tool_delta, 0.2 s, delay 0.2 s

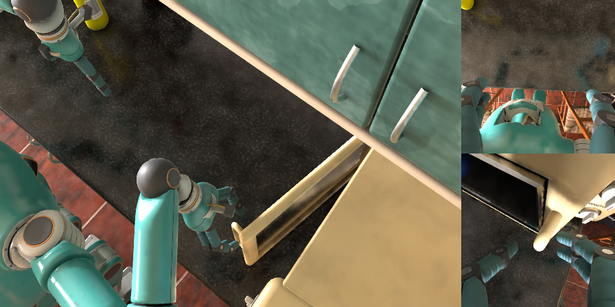R -67 1078 258, 48 86 -15, -29 0 -96, 52, tips 0 -36 145, 12 33 147, -12 34 147. L -371 970 561, 0 100 0, 77 0 -64, 126, tips 0 75 145, 12 -74 147, -12 -74 147. Camera 2169, -6 93 36, 100 7 0

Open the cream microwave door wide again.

R497500493500500500504t500499500i500503500m500503500 L500500500
